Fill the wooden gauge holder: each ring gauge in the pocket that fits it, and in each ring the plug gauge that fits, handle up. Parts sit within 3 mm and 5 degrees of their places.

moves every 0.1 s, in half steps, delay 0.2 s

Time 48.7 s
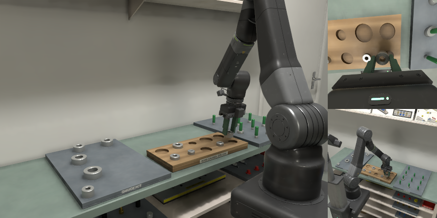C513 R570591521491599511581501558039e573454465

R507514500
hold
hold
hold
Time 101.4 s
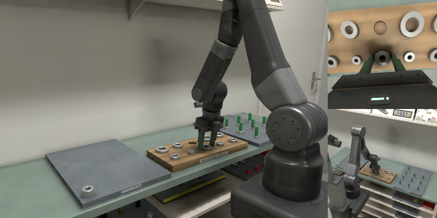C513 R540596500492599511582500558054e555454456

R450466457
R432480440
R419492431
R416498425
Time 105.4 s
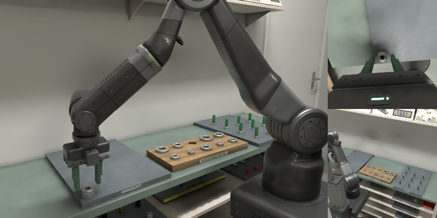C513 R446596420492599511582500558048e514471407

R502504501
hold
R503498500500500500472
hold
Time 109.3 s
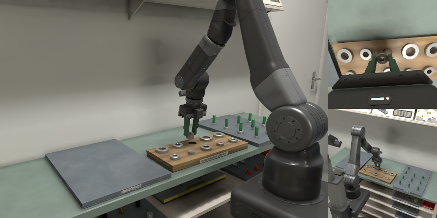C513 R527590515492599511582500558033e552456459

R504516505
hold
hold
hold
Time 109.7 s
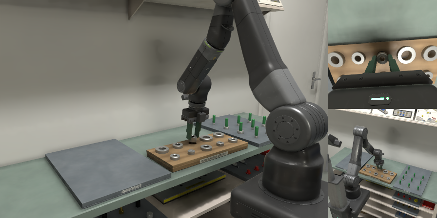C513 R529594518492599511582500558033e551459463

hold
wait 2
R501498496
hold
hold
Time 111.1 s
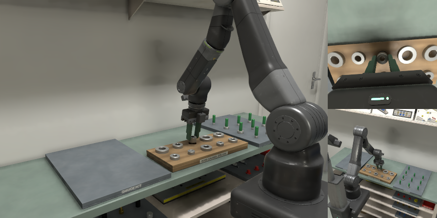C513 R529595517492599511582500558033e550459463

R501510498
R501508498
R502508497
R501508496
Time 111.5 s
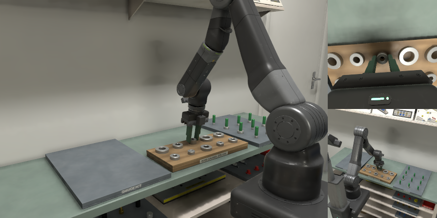C513 R529597517492599511582500558033e549460465

R500508497
hold
R501502498
hold
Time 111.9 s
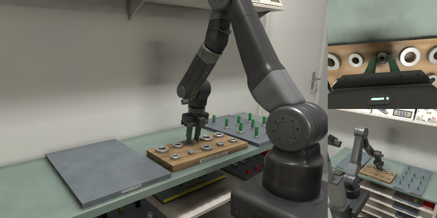C513 R529599517492599511582500558033e548461466

hold
R501498498
hold
hold
hold
R501500498500500500510
R501500498500500500509
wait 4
R501494498
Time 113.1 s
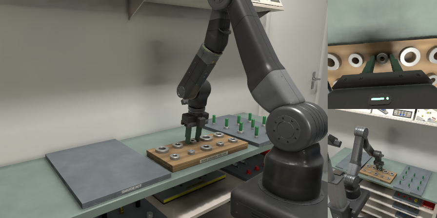C513 R529599517492599511582500558042e548461466

R501486498
R503470500
R509446504
R525432513502500501487
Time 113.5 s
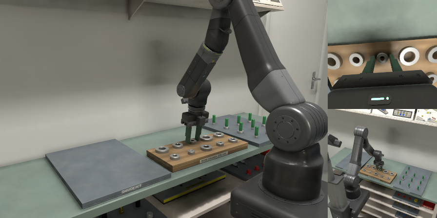C513 R529596517492599511582500558042e550459464

R546432528
R566444542
R582460553
R592476558
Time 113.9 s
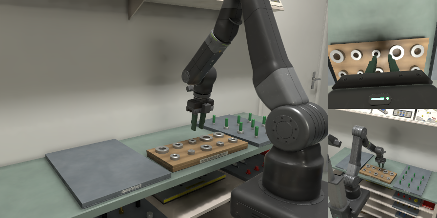C513 R538582523491599512582500558029e560454459

R595486560
R595494560
R595498560
R595500560
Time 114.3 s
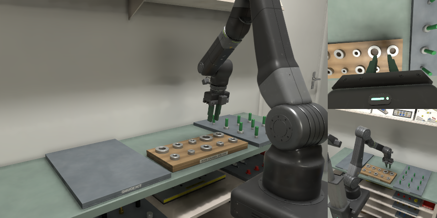C513 R558579536491599511582501558029e569454465

R595498560
R592498558
R582500551
R570504543
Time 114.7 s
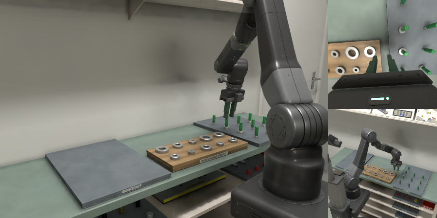C513 R578579549491599511582501558029e577458474

R555510534
R538512522
R519514511
R508510503
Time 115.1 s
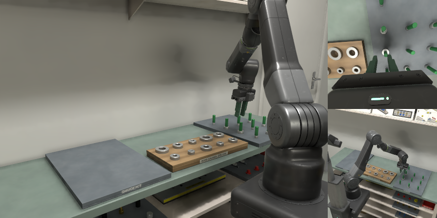C513 R590581557491599511582501558029e583462481

R501506498
hold
hold
hold
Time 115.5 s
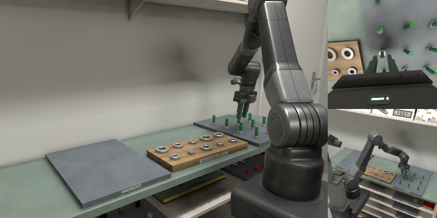C513 R591583558492599512582500558029e583463482

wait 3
R498496496
hold
R500498497
hold
hold
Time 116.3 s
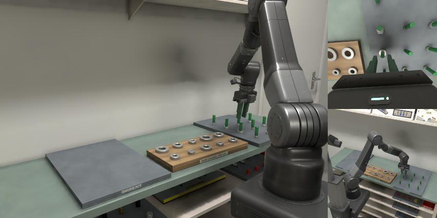C513 R591583557492599512582500558029e583463482

R500504497
R500512497
R500526497
R500538497
R498542496
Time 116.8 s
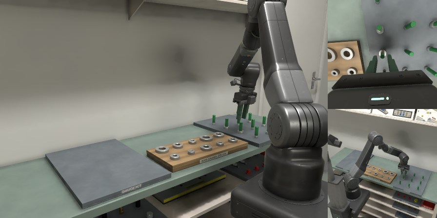C513 R591586557492599512582500558029e583464484

R498540496
R500528497
R501518498
hold
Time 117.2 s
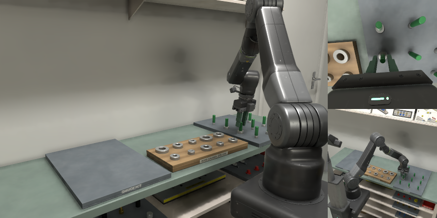C513 R591594557492599511582500558029e582468488

R500500497
R500498497500500500471
hold
hold
hold
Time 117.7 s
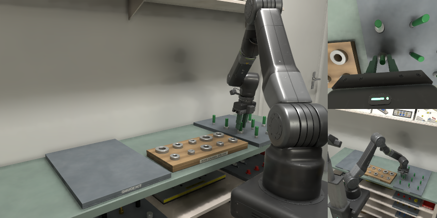C513 R591595557492599511582500558029e582469489

hold
hold
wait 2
R500488497
R500478497
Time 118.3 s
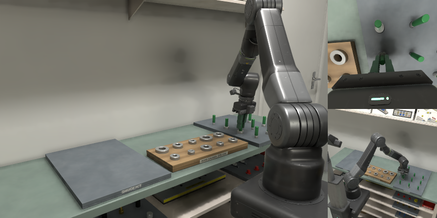C513 R591595557492599511582500558014e582469489

R500462497
R496452495
R480446486
R461448475
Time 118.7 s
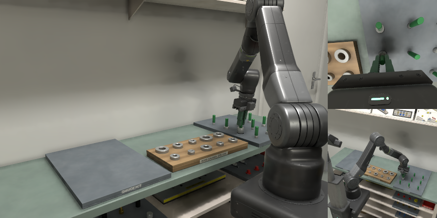C513 R590587557492599511582500558014e583466485

R438462459
R419478445
R408490440
R406494438
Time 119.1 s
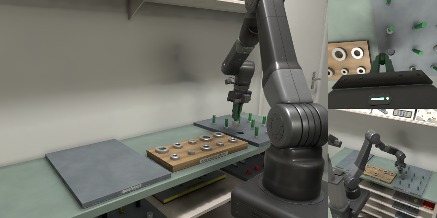C513 R578581549492599511582500558014e577459475

R406498438
R408498440
R416498445
R429502452
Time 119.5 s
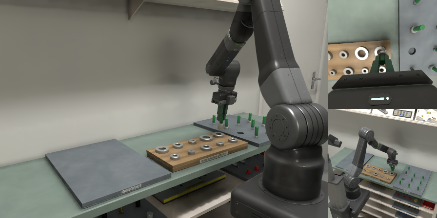C513 R558581537492599512582500558014e569455466

R445510463
R461516472
R480516483
R493514493
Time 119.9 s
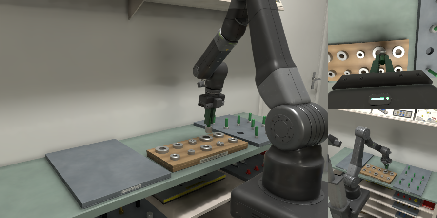C513 R546583529492599512582500558014e563455463

hold
hold
hold
hold
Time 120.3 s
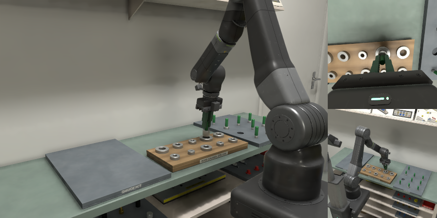C513 R545585528492599511582500558014e562456464

hold
R501498498
hold
R501500498
hold
R501498498
hold
R501498498
R500504497
R500508497
R500508497
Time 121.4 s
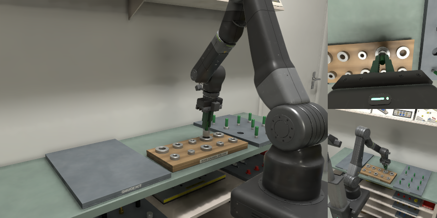C513 R545585529492599511582500558014e562456464

R501506498
R501506498
R501508498
R500510497
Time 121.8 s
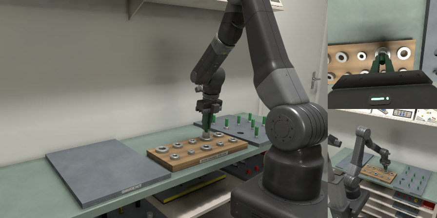C513 R545588529492599511582500558014e561457466

R500508497
R500508500
R500508500
R500508497
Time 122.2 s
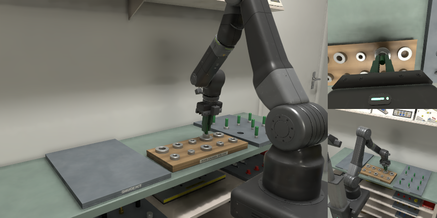C513 R545590528492599511582500558014e560458467

R500506497
R501506498
R501506498
hold
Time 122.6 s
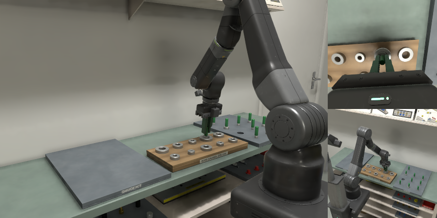C513 R545592529492599511582500558014e559459469

hold
R501498498
hold
hold
hold
R501498498500500500512
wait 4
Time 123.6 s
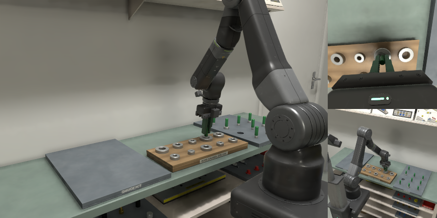C513 R545592529492599511582500558014e559459469

hold
R500496497
R500490497
R500476497
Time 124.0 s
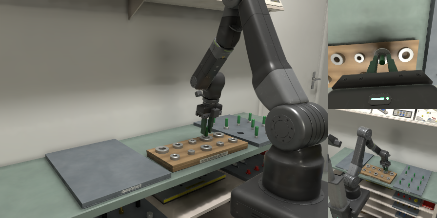C513 R545592529492599511582500558026e559459469

R501456498
R503446502500500500503
R511450513
R522462528
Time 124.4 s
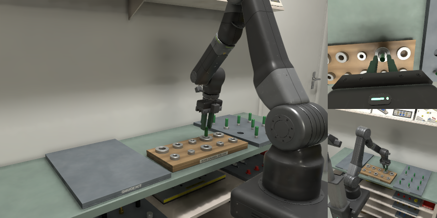C513 R545584529492599511582500558026e562455464

R537476551
R551488570
R559496579
R563498581
